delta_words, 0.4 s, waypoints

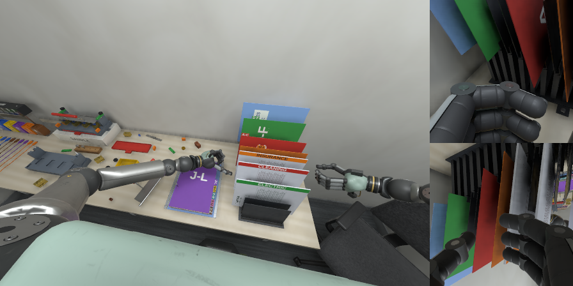R 459 574 303, -73 45 51, -57 -1 -82, 30, tips 0 -40 145, 23 7 142, 0 7 141, -23 7 142. L 57 657 448, 86 33 39, 31 27 -91, 55, tips 0 94 133, 23 22 98, 0 22 98, -23 22 98. Base. Head 10 50. Camera 797, 0 77 64, 100 0 0

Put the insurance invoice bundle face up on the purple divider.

R close 17t500498500i500481487m500481487r500481487 L right 0t500500500i500500501m500500500r500500500 B500500500
